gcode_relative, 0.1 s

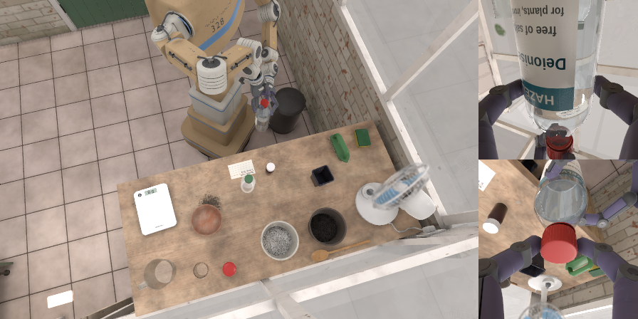R 407 -193 1169, 34 0 -94, 0 100 0, 31, tips 0 -23 146, 0 24 147. L 407 -186 1075, 34 -94 -1, 94 34 0, 61, tips 0 40 146, 0 -37 146. Camera 608 -794 2291, -14 27 -95, 87 50 1

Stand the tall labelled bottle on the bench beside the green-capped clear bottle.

T1 G91 G1 X0.0 Y0.0 Z0.0 A0.0 B0.0 C0.0 S13.1
T1 M100 (thumb) 0.0 12.7 -6.5
T1 M100 (index) 0.0 -17.7 -10.9
T2 G91 G1 X0.0 Y0.0 Z0.0 A0.0 B0.0 C0.0 S45.7
